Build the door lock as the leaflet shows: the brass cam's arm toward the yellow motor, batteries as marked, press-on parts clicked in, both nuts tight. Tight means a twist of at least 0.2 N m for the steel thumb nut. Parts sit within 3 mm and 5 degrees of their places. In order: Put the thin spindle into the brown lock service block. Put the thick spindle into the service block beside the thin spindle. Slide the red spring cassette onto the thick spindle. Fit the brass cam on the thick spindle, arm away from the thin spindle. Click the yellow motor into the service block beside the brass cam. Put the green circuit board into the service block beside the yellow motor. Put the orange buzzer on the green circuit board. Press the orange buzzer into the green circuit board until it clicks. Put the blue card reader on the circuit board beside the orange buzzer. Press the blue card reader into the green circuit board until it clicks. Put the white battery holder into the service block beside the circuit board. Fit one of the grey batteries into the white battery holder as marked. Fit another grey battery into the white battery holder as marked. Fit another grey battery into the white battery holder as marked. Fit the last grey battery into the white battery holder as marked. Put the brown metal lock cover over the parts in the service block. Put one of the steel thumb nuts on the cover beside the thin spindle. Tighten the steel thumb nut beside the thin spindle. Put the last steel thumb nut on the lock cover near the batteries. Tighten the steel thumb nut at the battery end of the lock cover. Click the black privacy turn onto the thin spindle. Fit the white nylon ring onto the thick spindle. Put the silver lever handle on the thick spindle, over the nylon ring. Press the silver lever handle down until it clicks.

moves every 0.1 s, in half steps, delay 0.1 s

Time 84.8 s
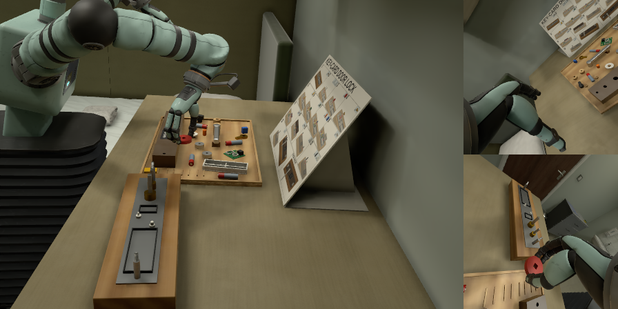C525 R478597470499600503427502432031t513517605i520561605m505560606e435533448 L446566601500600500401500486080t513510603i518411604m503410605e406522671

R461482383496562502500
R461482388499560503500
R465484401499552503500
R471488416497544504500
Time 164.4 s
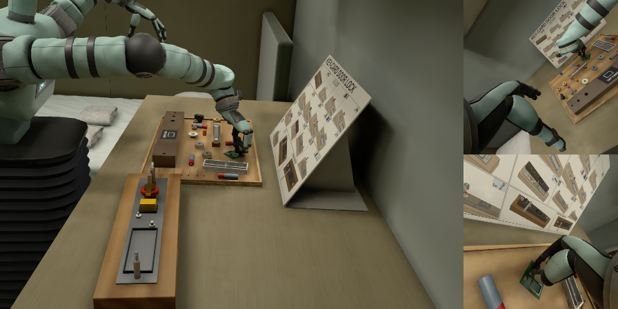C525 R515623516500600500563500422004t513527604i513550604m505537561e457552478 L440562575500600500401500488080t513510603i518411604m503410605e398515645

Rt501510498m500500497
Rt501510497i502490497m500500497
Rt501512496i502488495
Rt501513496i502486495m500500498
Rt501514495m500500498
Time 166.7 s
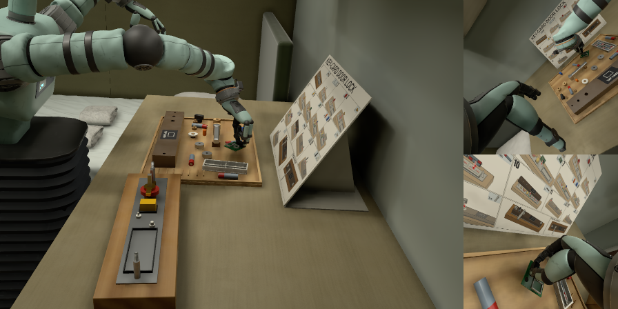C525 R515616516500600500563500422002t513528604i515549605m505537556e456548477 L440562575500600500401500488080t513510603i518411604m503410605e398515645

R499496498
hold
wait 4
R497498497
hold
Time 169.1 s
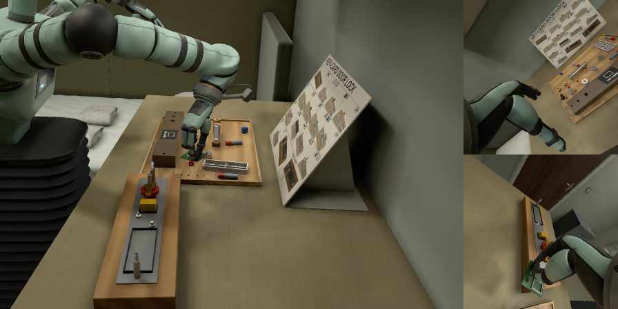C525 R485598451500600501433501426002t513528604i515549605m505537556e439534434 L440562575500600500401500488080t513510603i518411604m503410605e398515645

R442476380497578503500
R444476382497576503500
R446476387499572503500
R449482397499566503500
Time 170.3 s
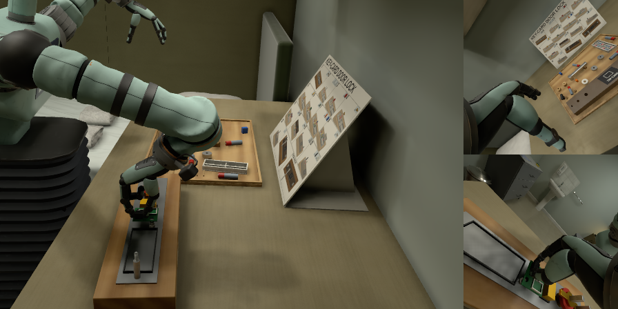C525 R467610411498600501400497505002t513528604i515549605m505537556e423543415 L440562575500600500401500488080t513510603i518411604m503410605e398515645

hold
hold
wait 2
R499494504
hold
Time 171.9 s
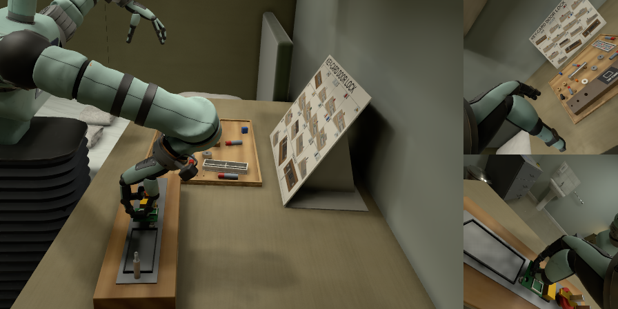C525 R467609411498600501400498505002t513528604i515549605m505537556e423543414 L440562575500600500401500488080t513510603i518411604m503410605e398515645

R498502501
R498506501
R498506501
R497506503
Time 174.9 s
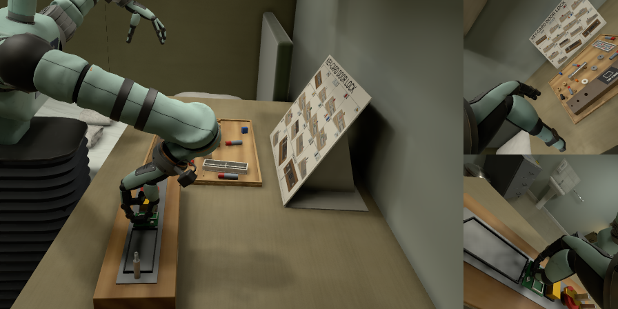C525 R467612411499600501400498507002t512528604i515549605m505537556e423544415 L440562575500600500401500488080t513510603i518411604m503410605e398515645

hold
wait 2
Rt501508498i500492498
Rt499500500i500499500
Rt500499500i500501500
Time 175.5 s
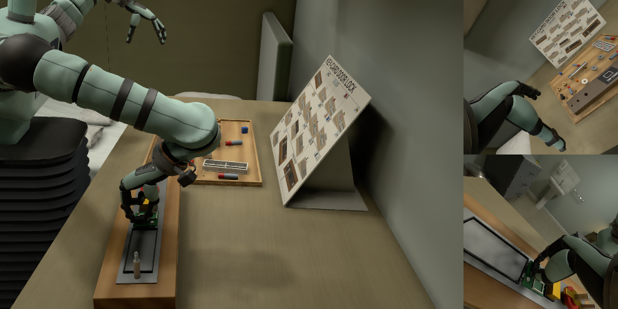C525 R467612411499600501400498507003t512528604i515550606m505537556e423544415 L440562575500600500401500488080t513510603i518411604m503410605e398515645

Rt500498500i500501499
Rt500498500i500501499
Rt500497500i500502500
Rt500495500i500504500
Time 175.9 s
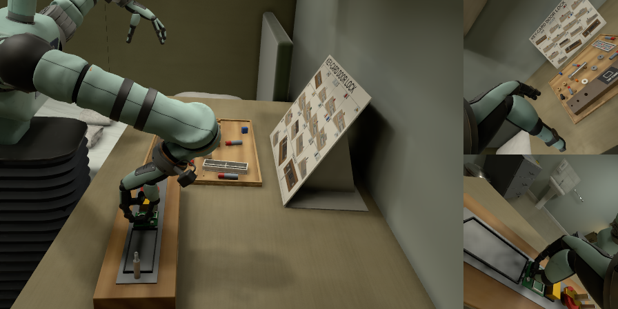C525 R467612411499600501400498507006t512526604i515552605m505537556e423544415 L440562575500600500401500488080t513510603i518411604m503410605e398515645

Rt500495500i500503500
Rt500495500
hold
R498490501t500496501
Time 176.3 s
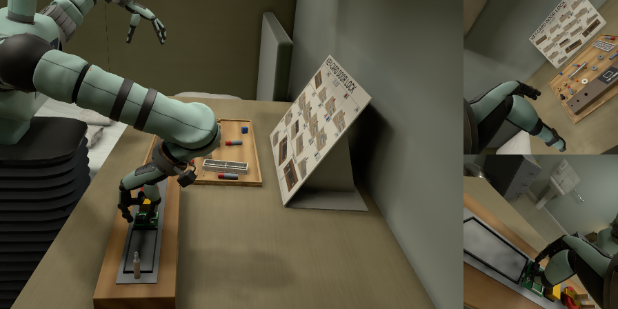C525 R467612411498600501400498507010t512524603i515555605m505537556e423544415 L440562575500600500401500488080t513510603i518411604m503410605e398515645

R498476501
R499470503
R497476503t500501500i499501500m500500503
R497482503t501502500m500500505
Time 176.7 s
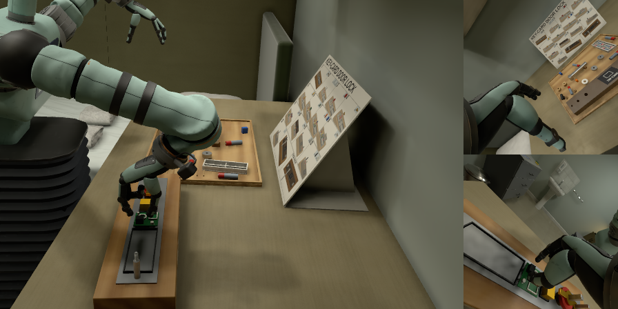C525 R467607411499600501400498507013t512521604i515555605m505537556e422542414 L440562575500600500401500488080t513510603i518411604m503410605e398515645

Ri498501500m500500505
hold
Ri499500500m500500502
hold
hold
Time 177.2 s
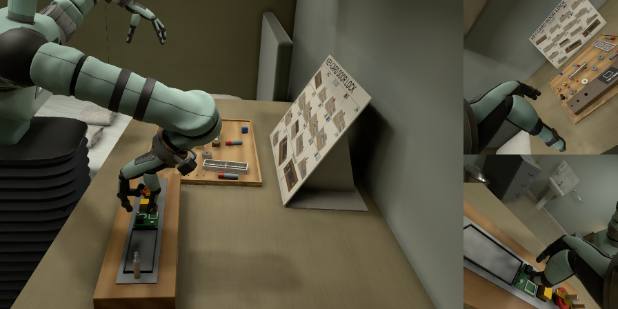C525 R467606411498600501400498507012t513522604i513556605m505536562e422542415 L440562575500600500401500488080t513510603i518411604m503410605e398515645

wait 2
R501482521500502500500t500499500i500501500
R504468545500504500500
R509454573500506500500
R512446595500510500500
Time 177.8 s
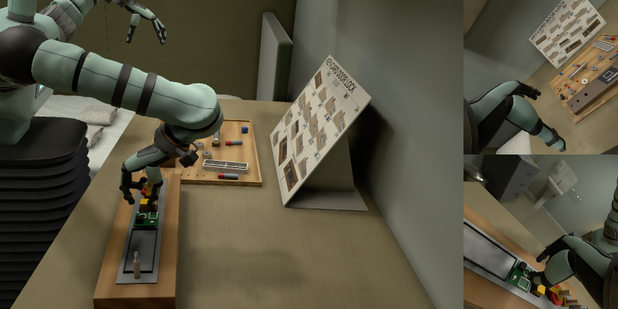C525 R468602417498600501400498509013t513522604i513557605m505537562e423539416 L440562574500600500401500488080t513510603i518411604m503410605e398515645

R514458613500514500500
R515480621500516500500
R516500625500518500500
R518514625500520500500
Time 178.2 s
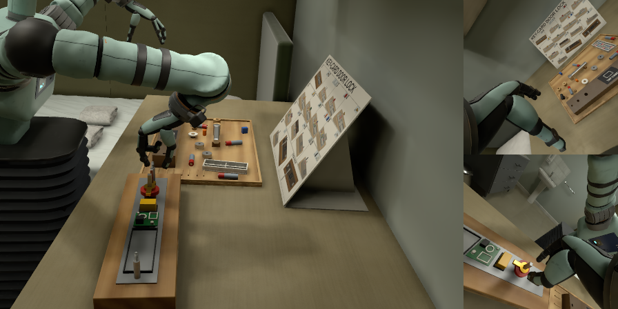C525 R472596442499600500402499519013t513521604i513557605m505537562e429540420 L440562575500600500401500488080t513510603i518411604m503410605e398515644

R518518625502522499500
R516520625502522499500
R516520625502522499500
R517520627502522499500
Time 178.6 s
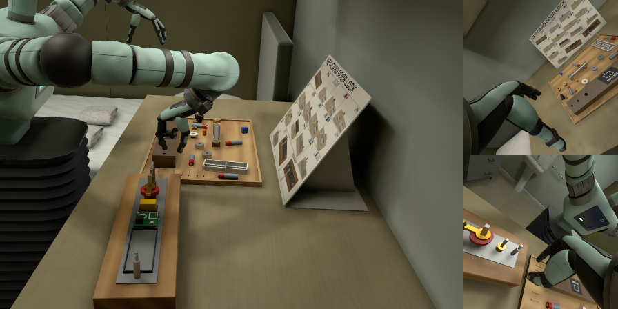C525 R476600470499600499406499534013t513521604i513557605m505537562e440547429 L440562575500600500401500488080t513510603i518411604m503410605e398515644

R517520627501522497500
R516520625501522497500
R516518625502522499500
R516520625502522499500
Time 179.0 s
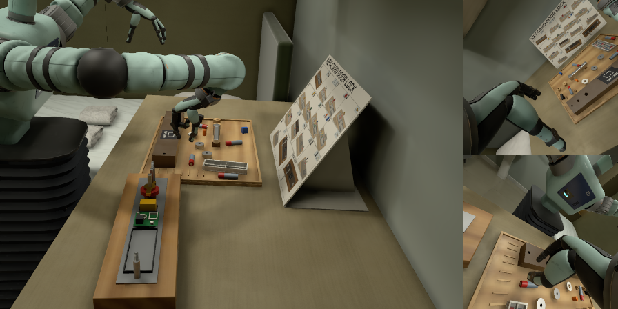C525 R480605497499600499413500549013t513521604i513557605m505537562e450555443 L440562575500600500401500488080t513510603i518411604m503410605e398515644

R518522625501522497500
R518522625501522497500
R517522623501520497500
R517524621501516497500
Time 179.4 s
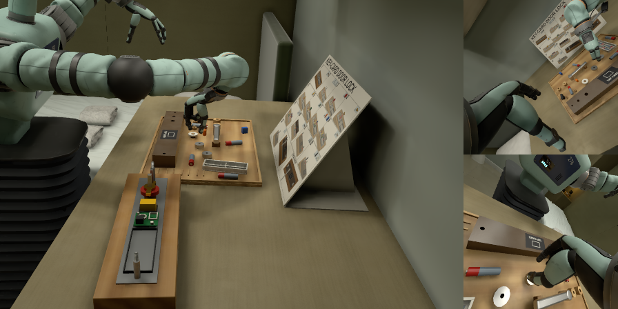C525 R485610525499600499421500562013t513521604i513557605m505537562e456561463 L440562575500600500401500488080t513510603i518411604m503410605e398515644

R514524605501512497500
R511522585501510497500
R507516559
R503510535503504497500
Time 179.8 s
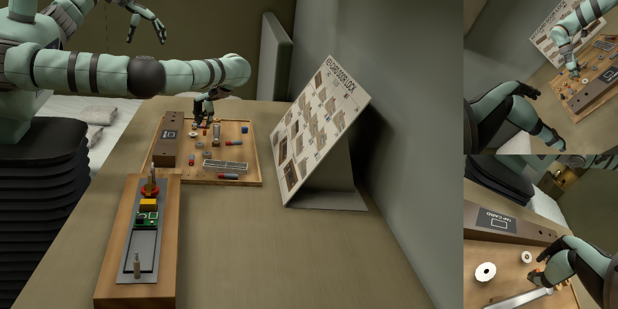C525 R488615546499600499427500568013t513521604i513557605m505537562e457565482 L440562575500600500401500488080t513510603i518411604m503410605e398515644

R501504515
hold
R497498499500500500500
hold
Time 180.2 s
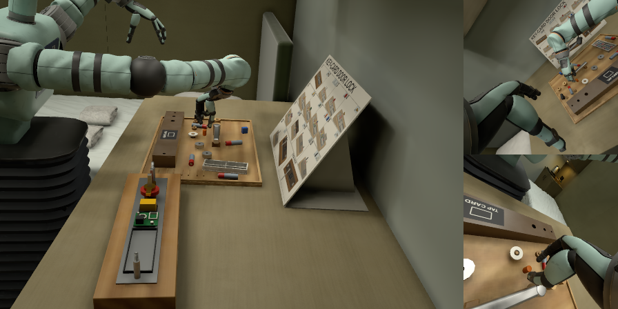C525 R488616549500600500428500569013t513521604i513557605m505537562e456565484 L440562575500600500401500488080t513510603i518411604m503410605e398515645

R497496499
hold
hold
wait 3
R494512496
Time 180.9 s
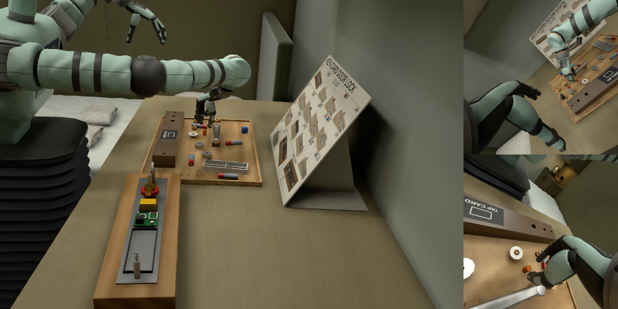C525 R488616550500600500428500569013t513521604i513557605m505537562e456565485 L440562575500600500401500488080t513510603i518411604m503410605e398515645

R494526494
R494524496
R497516499
R497506499
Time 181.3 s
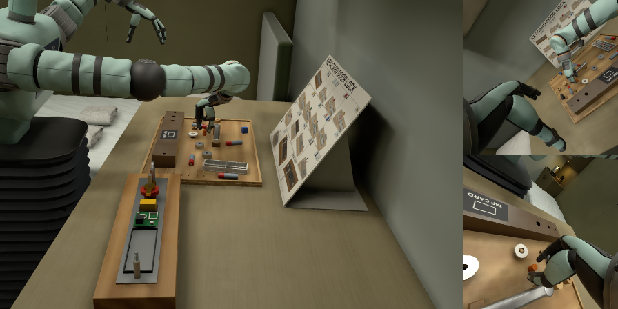C525 R488621549500600500428500569013t513521604i513557605m505537562e456568484 L440562575500600500401500488080t513510603i518411604m503410605e398515645

hold
R497498497
hold
hold
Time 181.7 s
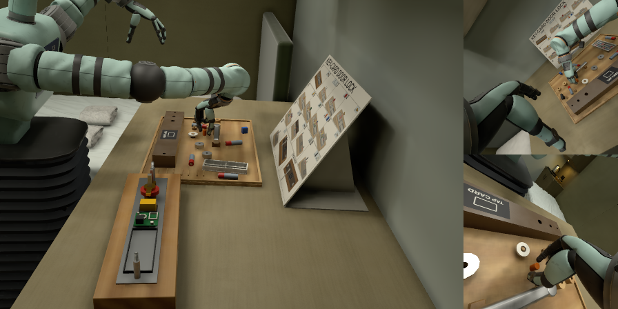C525 R488622549500600500428500569013t513521604i513557605m505537562e456569484 L440562575500600500401500488080t513510603i518411604m503410605e398515645

hold
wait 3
R494496496
hold
hold
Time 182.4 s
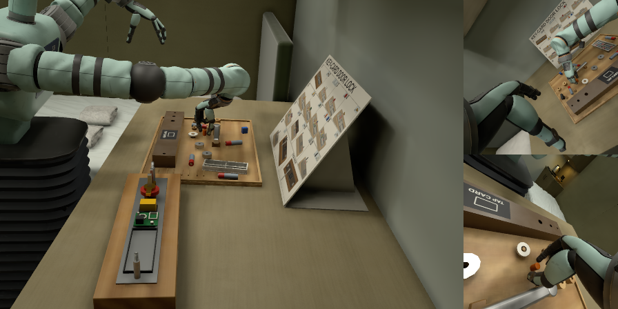C525 R488622549500600499428500569013t513521604i513557605m505537562e456569484 L440562575500600500401500488080t513510603i518411604m503410605e398515645

hold
Rt500505500i500495500
hold
Ri500495500
Rt500504500i500494500
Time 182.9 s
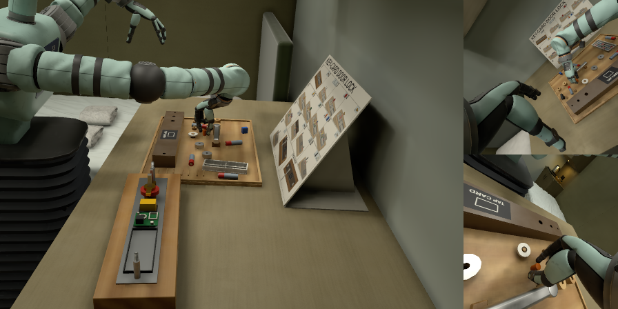C525 R488622549500600500428500569007t513525604i513553606m505537562e456569484 L440562575500600500401500488080t513510603i518411604m503410605e398515645

Rt500504500i500495500
Rt500504500i501494500
Rt500501500i500498499
R497498497t500504499i501494498m500500499
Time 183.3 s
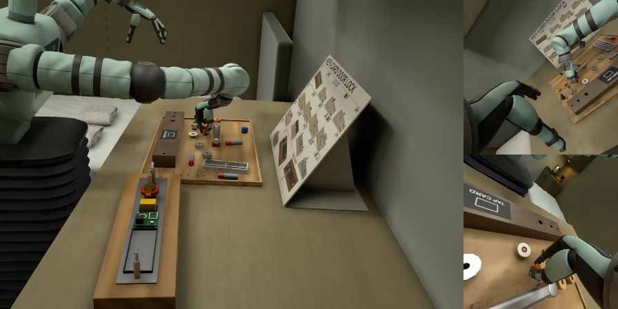C525 R488622549500600500428500569002t513528605i513549606m505537562e456569484 L440562575500600500401500488080t513510603i518411604m503410605e398515645

Rt501509497i502491496m500500497
hold
Rt501510497i501490497m500500497
Rm500500497
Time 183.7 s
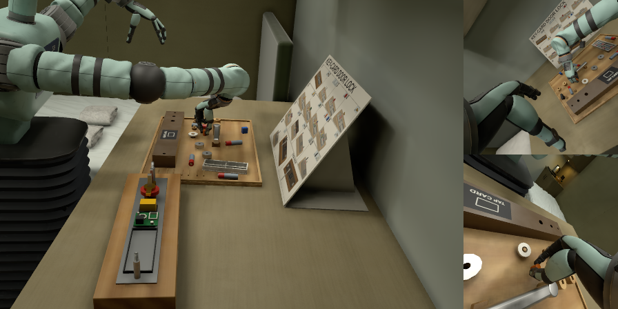C525 R488622549500600500428500569001t513529604i514548605m505537559e456569484 L440562575500600500401500488080t513510603i518411604m503410605e398515645

hold
Rm500500497
hold
Rm500500498
Rm500500498
